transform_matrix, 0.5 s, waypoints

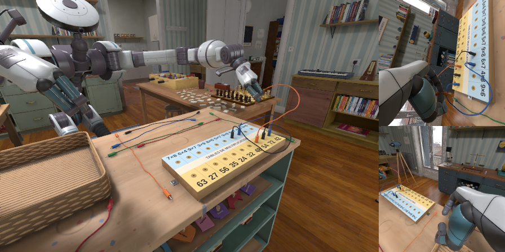R 762 -307 243, 0 48 -88, 100 -1 0, 11, tips 24 36 133, 26 81 135, 8 54 93. L 1021 296 163, 53 26 -81, -51 86 -6, 0, tips 24 -43 134, 28 -69 136, 9 -56 78. Camera 1193 -467 372, -53 74 -41, 82 58 -2
right matrix: 0.005 1.000 0.002 0.762 0.875 -0.005 0.484 -0.307 0.484 0.000 -0.875 0.243; gripper: 0.011; thumb: 0.024 0.036 0.133; index: 0.026 0.081 0.135; middle: 0.008 0.054 0.093
left matrix: -0.676 -0.511 0.531 1.021 -0.444 0.857 0.259 0.296 -0.588 -0.060 -0.807 0.163; gripper: 0.000; thumb: 0.024 -0.043 0.134; index: 0.028 -0.069 0.136; middle: 0.009 -0.056 0.078

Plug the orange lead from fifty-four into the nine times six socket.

right matrix: 0.005 1.000 0.002 0.762 0.876 -0.006 0.483 -0.307 0.483 0.000 -0.876 0.242; index: 0.026 0.080 0.135
left matrix: -0.564 -0.420 0.712 1.025 -0.327 0.904 0.274 0.272 -0.758 -0.079 -0.647 0.093; gripper: 0.001; thumb: 0.025 -0.052 0.130; index: 0.029 -0.060 0.131; middle: 0.009 -0.056 0.079
